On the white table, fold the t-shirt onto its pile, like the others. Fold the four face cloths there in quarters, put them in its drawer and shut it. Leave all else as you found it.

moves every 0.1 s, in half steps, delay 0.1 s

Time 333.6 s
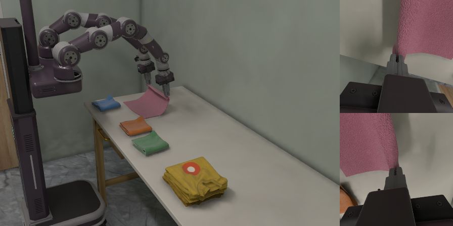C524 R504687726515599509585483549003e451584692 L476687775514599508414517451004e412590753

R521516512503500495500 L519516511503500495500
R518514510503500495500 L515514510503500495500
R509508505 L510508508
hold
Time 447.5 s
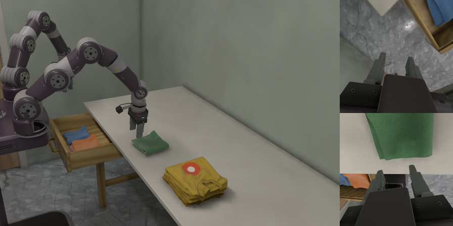C524 R470691618490598515554518417054e427588592 L356691748500600500463500407044e340581705

R563522485497498496500
R559524489 L498498499
R554526493499498497500
R549530495
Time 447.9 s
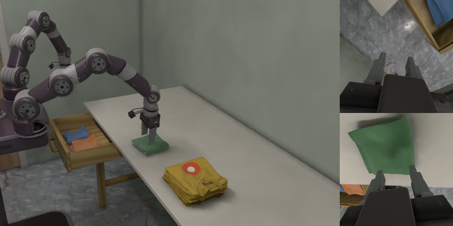C524 R485696614491599513555516418054e437601591 L356691748500600500463500407044e340581705

R539528496499500497500
R520518497499500497500
R505506498
hold
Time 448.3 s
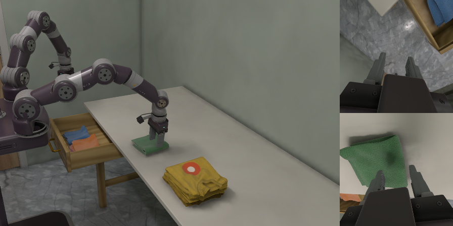C524 R492701614491599512555515418054e440608591 L356691748500600500463500407044e340581705

hold
hold
hold
R501508498
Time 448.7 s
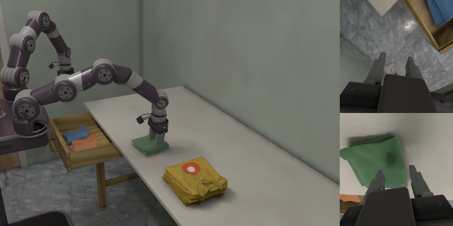C524 R492701614492599512555515418054e440608591 L356691748500600500463500407044e340581705

R503516499
R501520498
R500518500
R498520499
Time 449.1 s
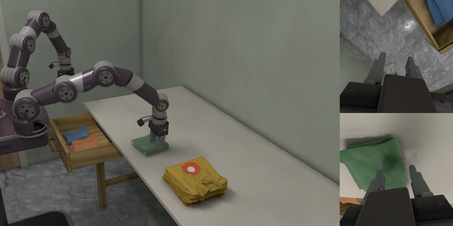C524 R492705614492599512555515418054e441610592 L356691748500600500463500407044e340581705

R498520499
R498516499
R498510499
R498508499
